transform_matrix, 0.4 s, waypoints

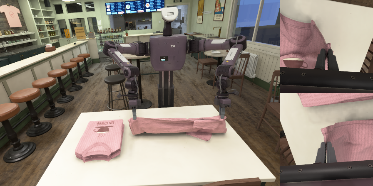R 576 -252 196, 23 2 -97, -97 -6 -23, 2. L 543 295 167, 23 1 -97, 97 7 23, 6. Base. Camera 1416 -132 752, -90 -8 -42, -6 100 -7
right matrix: 0.064 -0.972 0.225 0.576 -0.998 -0.062 0.020 -0.252 -0.005 -0.226 -0.974 0.196; gripper: 0.002
left matrix: -0.073 0.971 0.228 0.543 0.997 0.071 0.015 0.295 -0.002 0.228 -0.974 0.167; gripper: 0.006
base: 0.000 0.000 0.000

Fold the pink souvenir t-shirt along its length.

right matrix: 0.064 -0.972 0.226 0.577 -0.998 -0.061 0.019 -0.252 -0.005 -0.227 -0.974 0.196
left matrix: -0.073 0.971 0.229 0.543 0.997 0.072 0.016 0.296 -0.001 0.229 -0.973 0.167; gripper: 0.004
